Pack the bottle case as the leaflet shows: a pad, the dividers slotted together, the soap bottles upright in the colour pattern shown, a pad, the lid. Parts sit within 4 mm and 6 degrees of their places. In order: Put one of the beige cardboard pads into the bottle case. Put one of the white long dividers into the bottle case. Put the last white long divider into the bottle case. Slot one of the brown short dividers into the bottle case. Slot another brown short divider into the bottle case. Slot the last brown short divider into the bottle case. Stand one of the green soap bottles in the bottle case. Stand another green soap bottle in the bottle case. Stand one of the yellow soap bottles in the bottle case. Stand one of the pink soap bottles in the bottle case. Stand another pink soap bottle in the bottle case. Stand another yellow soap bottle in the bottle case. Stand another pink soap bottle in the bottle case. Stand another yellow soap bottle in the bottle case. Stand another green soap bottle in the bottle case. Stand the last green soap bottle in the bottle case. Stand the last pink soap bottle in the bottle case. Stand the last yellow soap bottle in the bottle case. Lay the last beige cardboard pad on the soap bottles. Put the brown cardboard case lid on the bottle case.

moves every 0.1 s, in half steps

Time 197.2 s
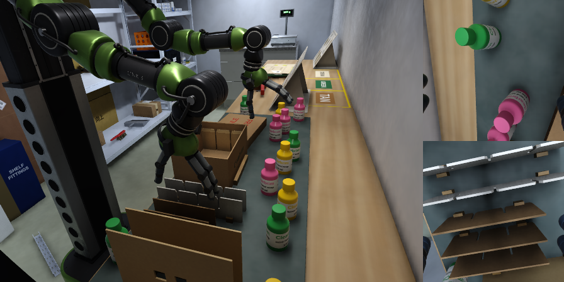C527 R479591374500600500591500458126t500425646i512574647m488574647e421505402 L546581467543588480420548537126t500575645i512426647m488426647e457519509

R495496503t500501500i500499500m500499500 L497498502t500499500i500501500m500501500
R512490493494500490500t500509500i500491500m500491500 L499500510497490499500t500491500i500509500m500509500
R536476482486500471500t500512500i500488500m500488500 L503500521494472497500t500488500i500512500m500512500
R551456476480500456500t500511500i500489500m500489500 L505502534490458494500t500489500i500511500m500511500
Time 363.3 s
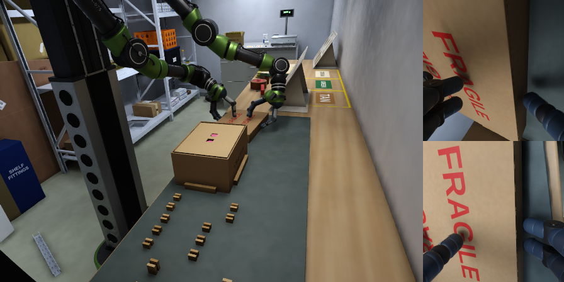C527 R510611529533593483418537543061t500460645i512538646m488538646e427530486 L542611512434574487563545437061t500539646i512462646m488461647e492521543

R496472498506502499500t500488500i500513500m500513500 Lt500513500i500488500m500488500
R497452495512504498500t500487500 Lt500513500i500487500m500487500
R496448493535514492500i500510500m500510500 Lm500490500
R496458489558524485500
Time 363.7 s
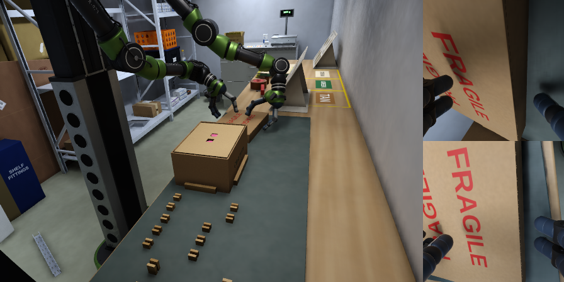C527 R510605529534594490420534549085t500448646i512550646m488550646e423533481 L543611512434574487563545437085t500552646i512450647m488450647e492521543

R495468482578534483500
R496472477585538484500
R497474474590544488500
R496478472590548493500 L498492501
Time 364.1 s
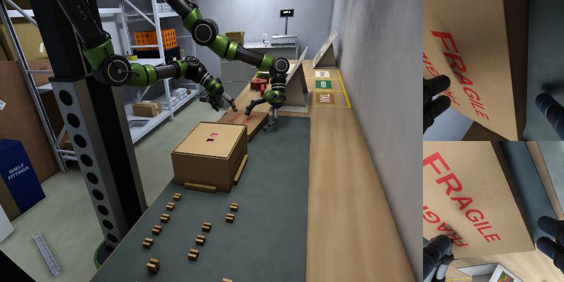C527 R510600527543588521434514573088t500447645i512552646m488552646e413540466 L542611512434574487563545437087t500553646i512448646m488448647e492521543

R495480471591554499500 L498468501
R494482469592556501500 L497442499499500498500
R494486469592560503500 L496434500499506487500
R494488469592562508500 L493440499499514473500
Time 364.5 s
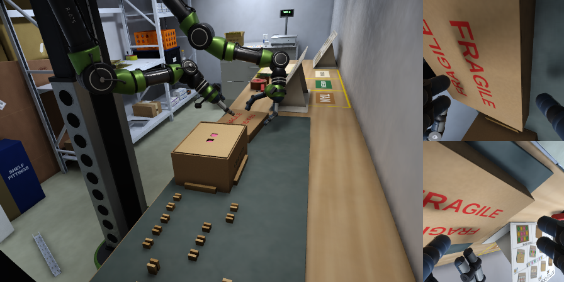C527 R510596522558563551465462586088t500447645i512552646m488552646e404543455 L543603512436576487564543437087t500553646i512448646m488448647e486526544

R494490469589564511500 L489456501498528455500
R494490469589566516500 L488468502497542442500
R494492469589568519500 L485478506502556435500
R495492471590568520500 L485484511505564433500
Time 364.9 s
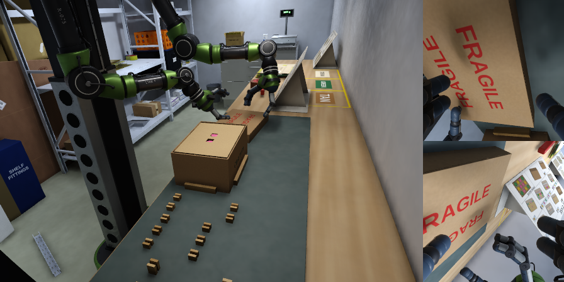C527 R510594517575539553501419559088t500447645i512552646m488552646e398543450 L542597513461592498559523423087t500553646i512448646m488448647e469536545

R495494471589570523500 L486488512511568434500
R495496471588570526500 L486490515515570437500
R498496471587570529500 L486492515519574441500
R498496471586570530500 L485492518521576444500
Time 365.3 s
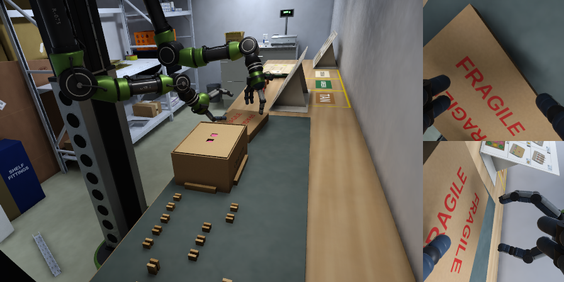C527 R510593512590528535529404503088t500447645i512552646m488552646e393543447 L541596516502599513528512405087t500553646i512448646m488448647e451541548

R496496472585570532500 L486494520524578445500
R496498472584570535500 L486496520528578448500
R499500473583568538500 L486498520530580448500
R499500473583568538500 L485498522534582451500
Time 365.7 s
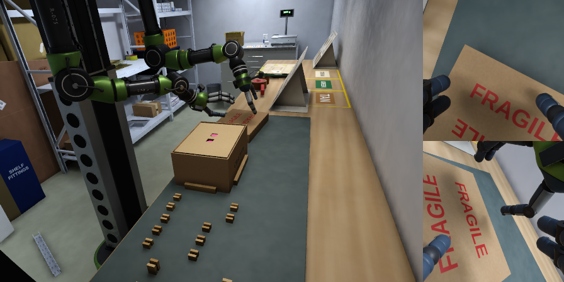C527 R510593506593536510535426442088t500447645i512552646m488552646e392543446 L539595520541589518487526404087t500553646i512448646m488448647e436543552

R499502470583568540500 L486500524537584452500
R498504471583566540500 L487500526540584452500
R499508470582566543500 L487502526541584454500
R500512472580564544500 L488500527543584455500
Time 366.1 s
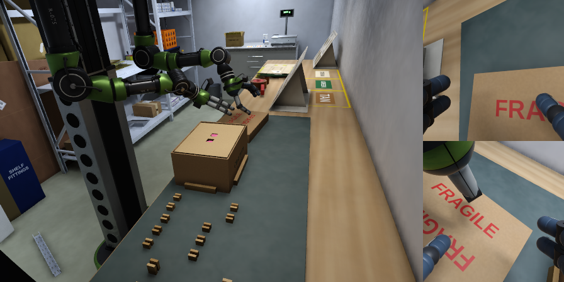C527 R509594501582557497515473405088t500447645i512552646m488552646e391543446 L538595524572569507455554429087t500553646i512448646m488448647e423543555

R502516476577562543500 L488502527547586457500
R501518481572558542500 L488502527550586458500
R501520486563550538500 L489502529552588461500
R500518491550538531500 L489502529553588463500
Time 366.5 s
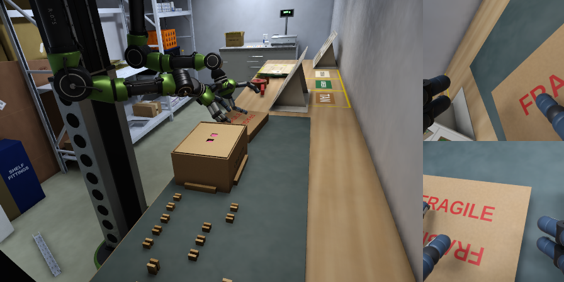C527 R510598497563577501481517403088t500447645i512552646m488552646e392543447 L537595528585550482447581476087t500553646i512448646m488448647e415541555

R500512496530524520500 L492502530555588464500
L492502530558588465500
L492502530560588468500
R497500499 L492502530561586470500
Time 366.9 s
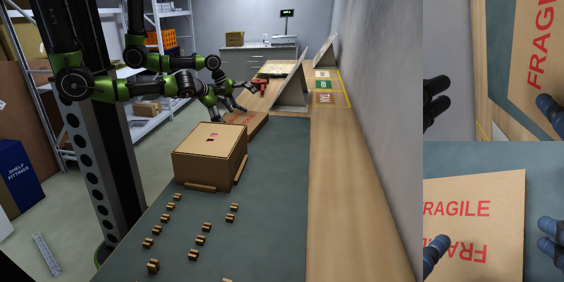C527 R510600497557582505469527409088t500447645i512552646m488552646e393543448 L536595533577544453468589531087t500553646i512448646m488448647e413541552

L492502527562586472500
L494502526564586475500
L494504526563586478500
L494506526564584480500
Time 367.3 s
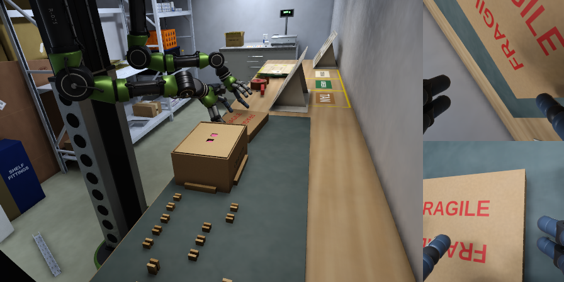C527 R510600497557582505469527409088t500447645i512552646m488552646e393543448 L535596538554555436508572569087t500553646i512448646m488448647e418542551

L495506524562582483500
L495508519559576487500
L496510514550566490500
L498510508540554493500
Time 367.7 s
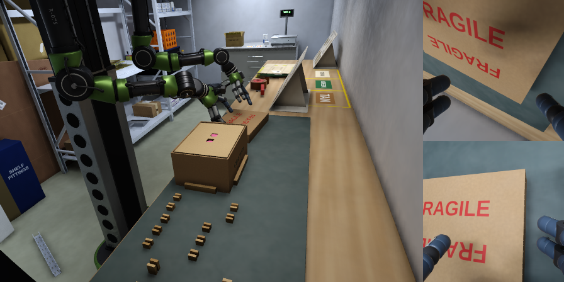C527 R510600497557582505469527409088t500447645i512552646m488552646e393543448 L534598541530574439549543576087t500553646i512448646m488448647e423543552

L498506504525534495500
L498502501512516498500
hold
hold
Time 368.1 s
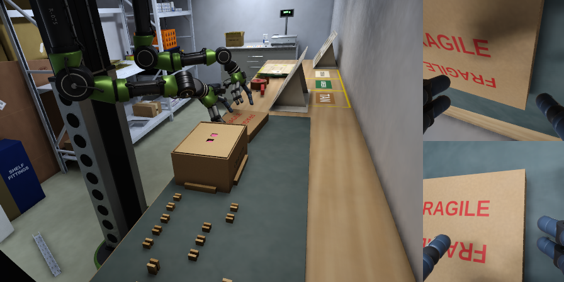C527 R510600497557582505469527409088t500447645i512552646m488552646e393543448 L533599542522580444561534572087t500553646i512448646m488448647e424543552

hold
R501522502 L498522497
R502544503502500499500 L497544495
R504556507 L496554493
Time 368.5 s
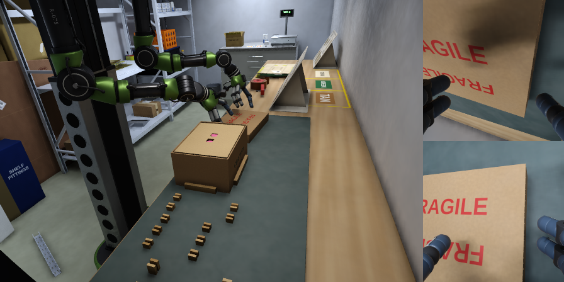C527 R510605497557582506469528409088t500447645i512552646m488552646e394543448 L533604541522580444561534572087t500553646i512448646m488448647e425543552

R505548509 L495548491
R505534513 L491534489
R504522516 L490522487
R504512516 L489512485501500502500
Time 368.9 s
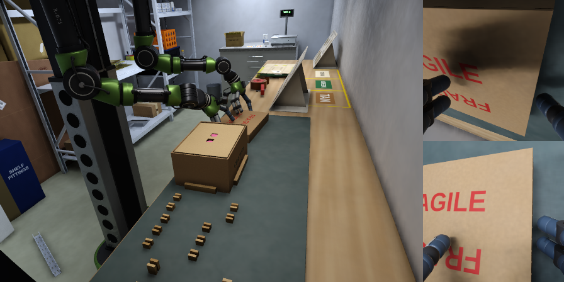C527 R511611500557582506469528409088t500447645i512552646m488552646e397543449 L532610539522580444561534572087t500553646i512448646m488448647e425543552

R505502513 L489502485
R503488510 L491488489
R501474506 L493474492
R499448503i500498501m500498501 L494450494
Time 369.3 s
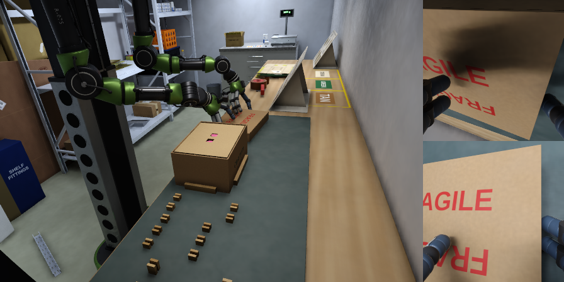C527 R512609501557582506469528409091t500447645i512555646m488555646e399543450 L532608538522580444560534572091t500556645i512448646m488448647e424543552

R498424497i500497501m500497501 L495426491t500496500
R495400491500498500500i500496501m500495501 L492402486t500495500
R494388481i500495501 L488388479500498500500
R488386463500496500500i500494501m500494501 L482386464t500494500
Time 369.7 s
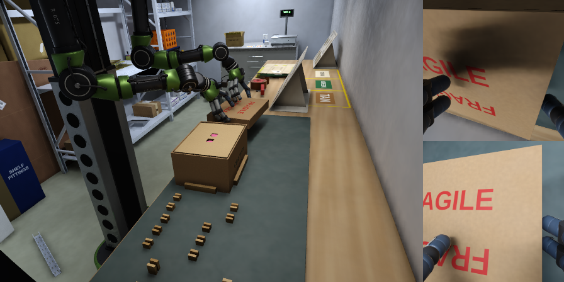C527 R512595500557582506470528409091t500447645i512555646m488555646e395543448 L531594536523580445560533573091t500556645i512448646m488448647e421543553

R483392445500496500500i500493501m500493501 L474392446498496501500t500493501
R474408425500494500500 L465408426498494501500
R469424409500494500500i500493500m500493500 L459424411497494499500t500493501
R465444398502492499500 L453444398497494499500t500492501
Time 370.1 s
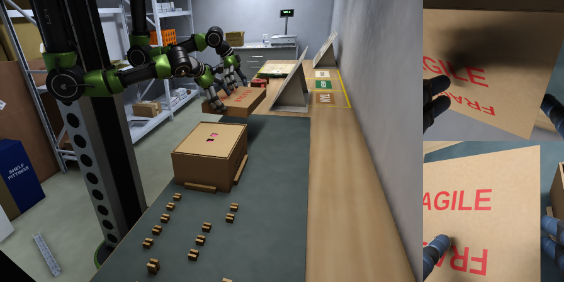C527 R507577486556582508473528408089t500447645i512553647m488553647e388543447 L525576523525580446557533575090t500555645i512448646m488448647e418542555

R463458390501492497500i500493500m500493500 L451460390498494501500
R461472386500492500500 L450472383498494501500t500492501
R460480385500492500500 L449480382498494501500t500491501
R460488385500494500500 L449488382
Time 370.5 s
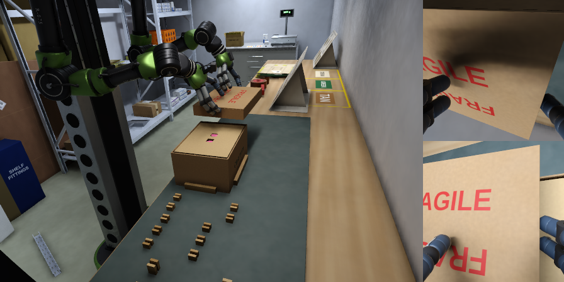C527 R502573468556582511477528407089t500447645i512553646m488553646e381542449 L518572507528581447554532578090t500555645i512448646m488448647e418542560

R460494385500494500500m500493501 L449494382497496502500t500491501
R460498385500492500500i500493501 L449500382497496502500t500491501
R460502385500492500500 L448502380497494502500
R460508385500492500500 L448506380497494499500t500490501
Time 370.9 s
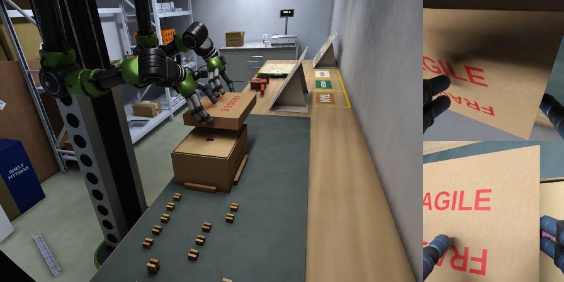C527 R495572447556582513481528406089t500447645i512553647m488553647e380542455 L510572487529580448551533580089t500554645i512448646m488448647e425543560

R461512386500494500500 L448512380497494499500
R460518389500494500500m500492500 L450518383
R461524398i500492500 L454522390
R466530420 L463526411
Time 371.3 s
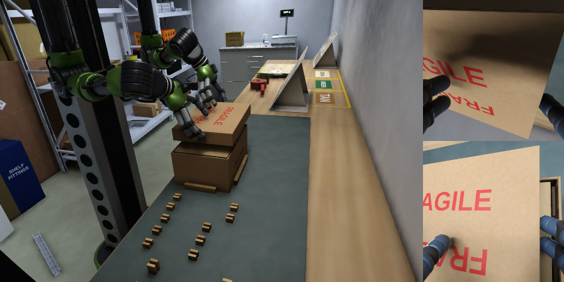C527 R488575427556582515484528405089t500447645i512553647m488553646e387543456 L502575467532580449548532581088t500554645i512448646m488448647e432543553

R476532445 L472528435
R484522472 L483520461t500490500
Rm500492500
Rm500491501
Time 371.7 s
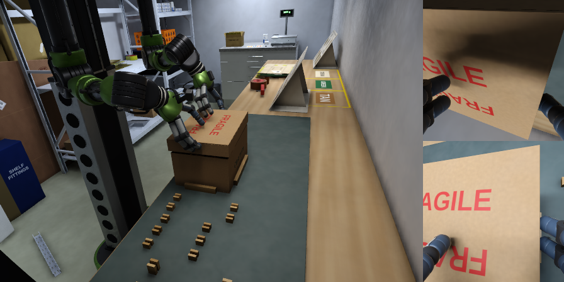C527 R485580419556582515484528405089t500447645i512553646m488553646e389543455 L499579459532580449548533581088t500553645i512448646m488448647e434543549

Ri500492501 Lt500490501
hold
hold
R499506507i500491501 L499508498
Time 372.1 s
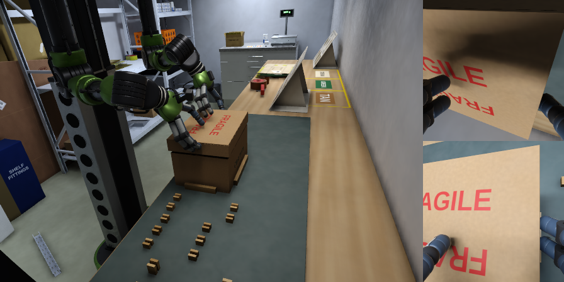C527 R485580419555582514484528405089t500447645i512553647m488553647e389543455 L499579459531580449548533581088t500554645i512448646m488448647e434543549

R500514509500500500500 L500516500497500502500
R500518509 L498520501t500489501
R500518509 L497516499
R499516507500498500500 L498514497498502501500
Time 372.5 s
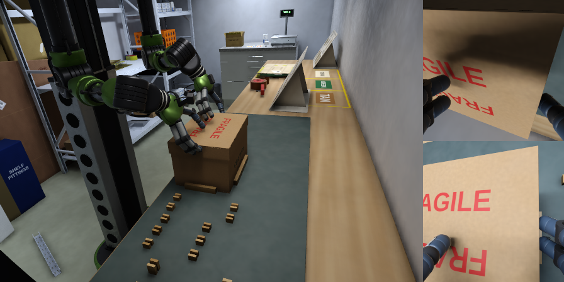C527 R485583419555582514483527405088t500447645i512552647m488552647e389543455 L499582460531580449548534581088t500553646i512448646m488448647e434543550

R499516507 L497514495
hold
Ri500491500m500491500
hold
R498500508m500490500
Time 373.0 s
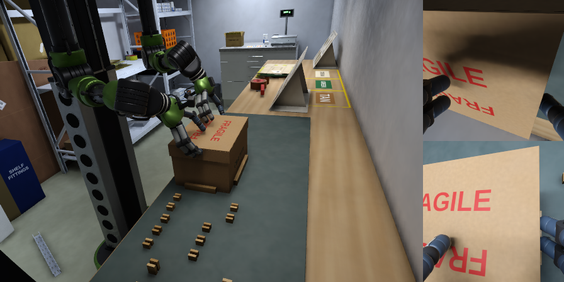C527 R485584419555582513483527405089t500447645i512552647m488553647e389543455 L499584460531580449548533581088t500554646i512448646m488448647e434543550

hold
R498502508 L497498495
R499510507 L497508495t500488500
R499520507m500490501 L497518495
R499526507 L497524495
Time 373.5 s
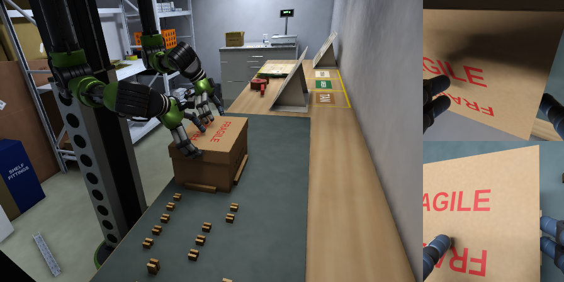C527 R485585419555582513483526405089t500447645i512552646m488553646e389543455 L499585460531580449548533581088t500554645i512448646m488448647e434543550

R498528508 L499526494
R498528508i500490500m500489501 L499526494
R499524507 L497524495
R499516507
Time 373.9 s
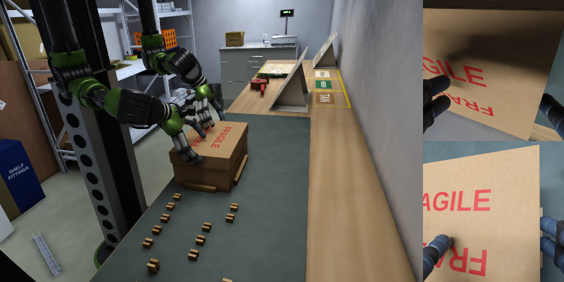C527 R485591419555582513483527405089t500447645i512552646m488553647e389543455 L499590460531580449548533581088t500553645i512448646m488448647e433543551

R499508507
hold
Lt500489501
hold
R498504508i500491501 L497502495
R496502500 L501500502
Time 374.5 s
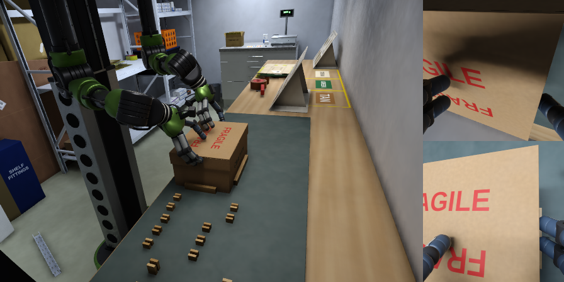C527 R485591419555582513483526405088t500447645i512552646m488552647e389543455 L499591460531580449548533581087t500553645i512448646m488448647e433543551

R492496491 L504496511
R489482481 L508480523t500490501
R487462473502500496500m500493500 L510460534t500493501
R485438469499500489500i500499500m500497500 L513436543t500497501
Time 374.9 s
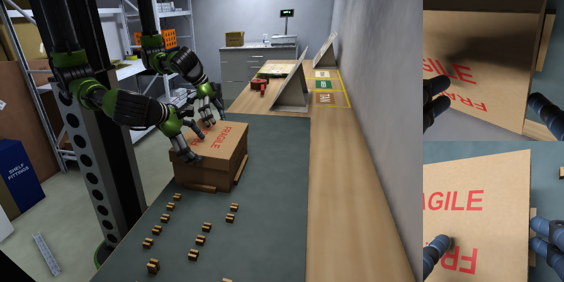C527 R484590417555582514484527405081t500447645i512545647m488545647e390543454 L500589462530580448548534581079t500545646i512448646m488448647e432543553

R485422469496500484500i500506500m500505500 L514422554t500506500
R484418468495500482500i500508499m500508499 L519418563t500509499
R485424465496500484500m500508499 L523424572t500509499
R485436465498498488500 L523434570
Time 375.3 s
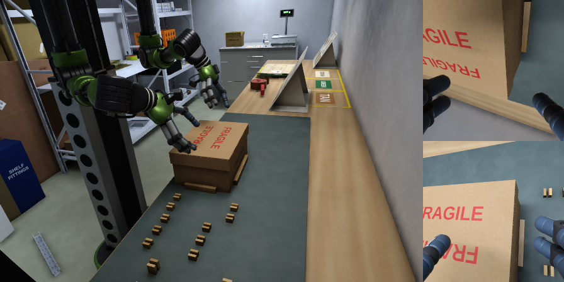C527 R482575410563576512486526404086t500447645i512550647m488549647e391543454 L504574473530580448548534580085t500550646i512448646m488448647e429543557

R488448470497498490500i500502500m500503500 L520448560
R492466482 L511466540
R495484491498500497500
hold
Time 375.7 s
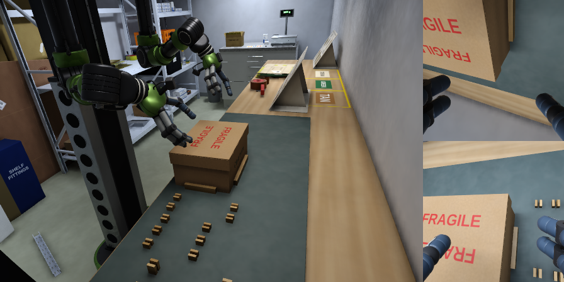C527 R480568406566574512488525404088t500447645i512552646m488552647e393543453 L506568481530580448548535580087t500553646i512448646m488448647e427543559

R497498502
hold
hold
hold
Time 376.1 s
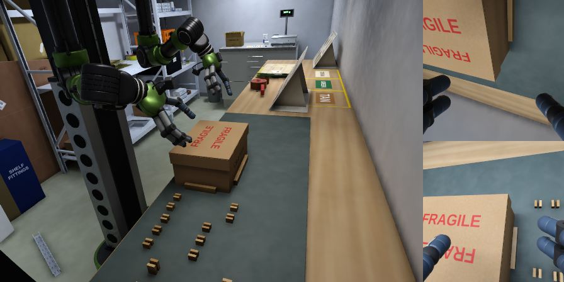C527 R480568406567574511488525404088t500447645i512552646m488552647e393543453 L506567481530580448548534581087t500553646i512448646m488448647e427543559

R499500503 L499500503
hold
R499498503 L499500503
R499498503 L499500503
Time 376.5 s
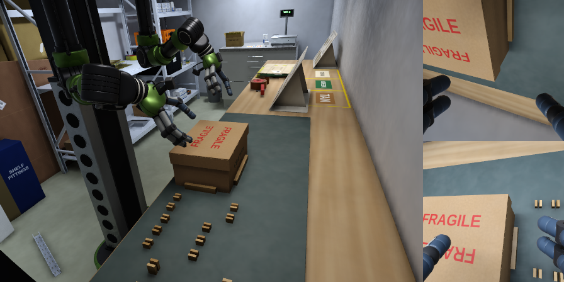C527 R480568406567574511488525404088t500447645i512552646m488552647e392543453 L507568482530580448548534581087t500553646i512448646m488448647e427543559

hold
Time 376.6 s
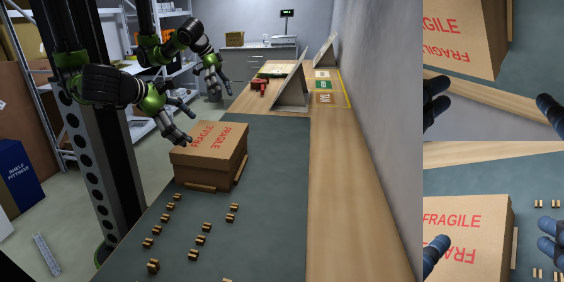C527 R480568406567574511488525404088t500447645i512552646m488552647e392543453 L507568482530580448548534581087t500553646i512448646m488448647e427543559

hold
hold
hold
hold
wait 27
done
